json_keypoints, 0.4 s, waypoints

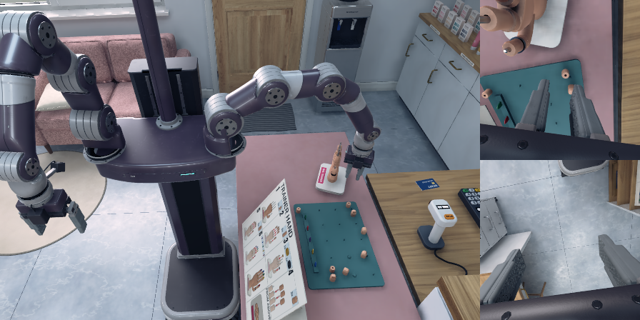R 342 -230 409, 0 0 -100, 0 100 0, 94. L -3 664 167, 0 -2 -100, 38 93 -2, 29. Base. Camera 834 220 1105, -71 1 -70, 4 100 -3
{"right": {"points": [342.0, -230.2, 529.2, 341.8, -287.2, 409.2, 341.8, -173.2, 409.2]}, "left": {"points": [-2.5, 666.0, 286.8, 6.6, 686.5, 166.4, -11.8, 641.5, 167.2]}, "base": [0.0, 0.0, 0.000]}

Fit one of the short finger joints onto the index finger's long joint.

{"right": {"points": [341.8, -230.2, 529.2, 341.6, -287.1, 409.2, 341.6, -173.1, 409.2]}, "left": {"points": [29.1, 669.5, 178.0, 38.9, 690.8, 57.9, 20.4, 645.8, 58.2]}}
